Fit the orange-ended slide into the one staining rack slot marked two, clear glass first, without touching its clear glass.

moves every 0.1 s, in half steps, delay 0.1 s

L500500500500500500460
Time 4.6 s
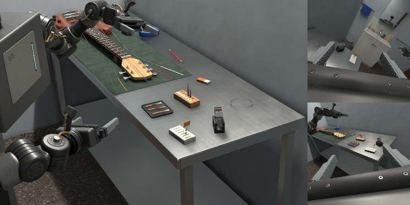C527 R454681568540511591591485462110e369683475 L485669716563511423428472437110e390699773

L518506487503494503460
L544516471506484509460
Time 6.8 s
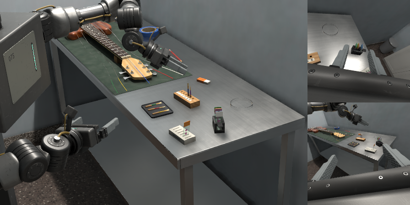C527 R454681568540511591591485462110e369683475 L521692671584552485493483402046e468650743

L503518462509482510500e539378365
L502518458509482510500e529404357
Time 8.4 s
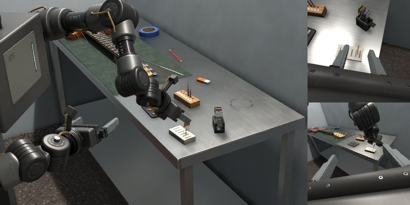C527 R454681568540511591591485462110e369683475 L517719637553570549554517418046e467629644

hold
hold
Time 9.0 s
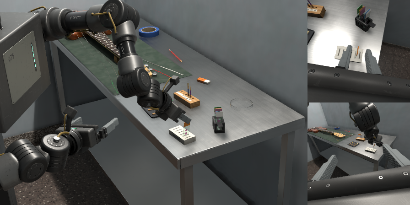C527 R454681568540511591591485462110e369683475 L518721638553570548553517417025e468630645

L513516511
L508512506
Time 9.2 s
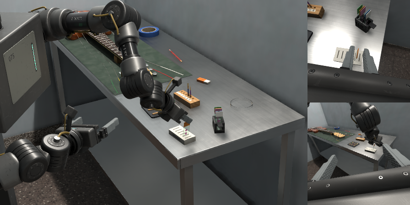C527 R454681568540511591591485462110e369683475 L520722639553570548553517417021e469631645

L505506503
hold
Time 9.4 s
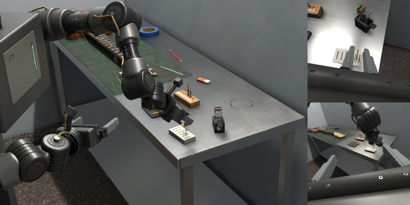C527 R454681568540511591591485462110e369683475 L521723639553570548553517417021e469632646

L500500502
hold
hold
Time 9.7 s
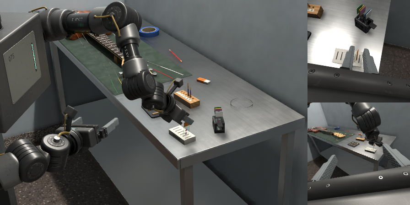C527 R454681568540511591591485462110e369683475 L521724640553570548553517417021e469633646

L500500500500500500497
hold
hold
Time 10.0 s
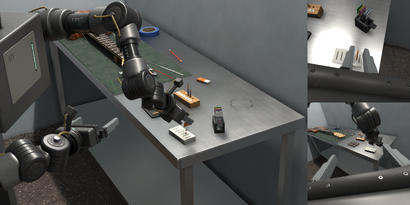C527 R454681568540511591591485462110e369683475 L521724640553570548553517417021e470633646

L500500500500500500497
hold
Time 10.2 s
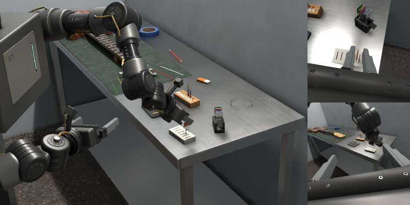C527 R454681568540511591591485462110e369683475 L521724640553570548553517417018e470633646

L498500500500500500497
hold
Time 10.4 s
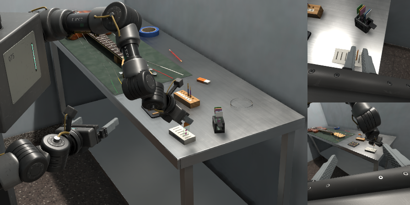C527 R454681568540511591591485462110e369683475 L521724640553570548553517417015e470633646

L500498500500500500497
hold
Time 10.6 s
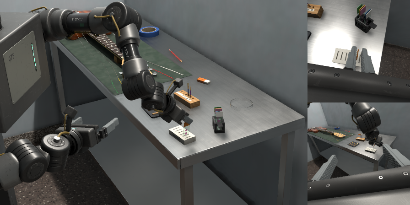C527 R454681568540511591591485462110e369683475 L521724640553570548553517417012e470633646

L500500500500500500497
hold
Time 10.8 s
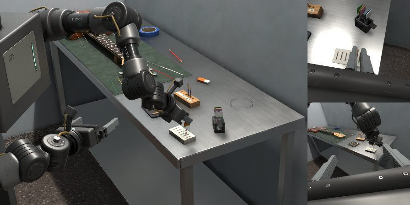C527 R454681568540511591591485462110e369683475 L521724640553570548553517417009e469633646

L500500500500500500497
L500492500
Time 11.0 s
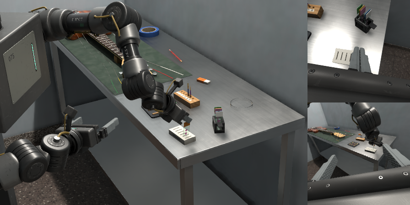C527 R454681568540511591591485462110e369683475 L521724640553570548553517417001e469633646

L501478498
L503460497
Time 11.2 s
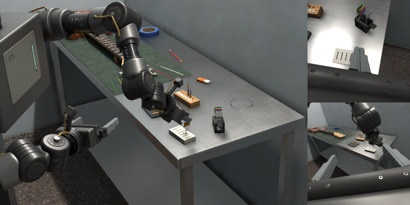C527 R454681568540511591591485462110e369683475 L521723640553570548553517417000e469633646

L507442496500502500500
L513428501498510500500
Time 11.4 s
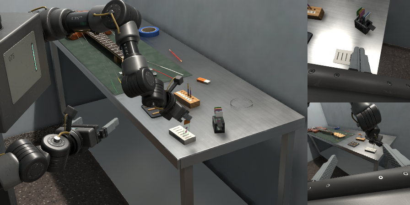C527 R454681568540511591591485462110e369683475 L521720639553570548553517417000e469630646

L521414509494520499500e496412552
L532418523491530496500
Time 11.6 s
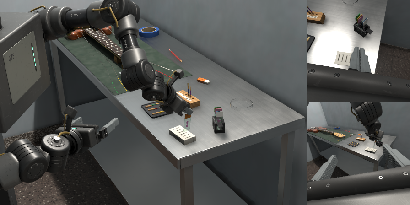C527 R454681568540511591591485462110e369683475 L522713639554570547551517416001e469625648

L547436532489536497500
L559464537489536497500e528466621
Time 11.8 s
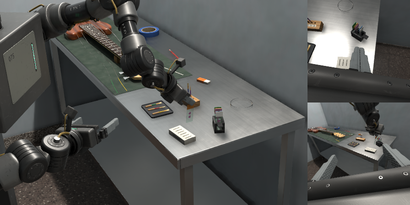C527 R454681568540511591591485462110e369683475 L525705640559571539543513411000e468615655

L565484539487536497500e538500639
L563500538489536497500e539522643
